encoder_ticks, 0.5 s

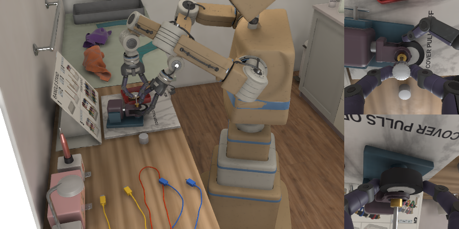R joints 107 -13 -109 90 -54 -26 70, 456 104 869, 57 35 -74, -53 85 0, 52, tips 0 -35 146, 0 33 146. L joints 120 -5 -119 57 -79 40 171, 475 110 940, 0 0 -100, -93 -38 0, 18, tips 0 17 145, 0 -17 146. Torso joints 409. Base. Camera 76 1286 1711, 17 -80 -58, -98 -18 -4
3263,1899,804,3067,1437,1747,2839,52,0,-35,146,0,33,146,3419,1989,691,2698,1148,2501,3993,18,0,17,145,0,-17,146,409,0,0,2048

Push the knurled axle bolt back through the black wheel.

3255,1897,798,3014,1463,1772,2793,37,0,-18,142,0,8,139,3419,1989,692,2698,1147,2501,3994,3,0,-4,135,0,13,131,409,0,0,2048
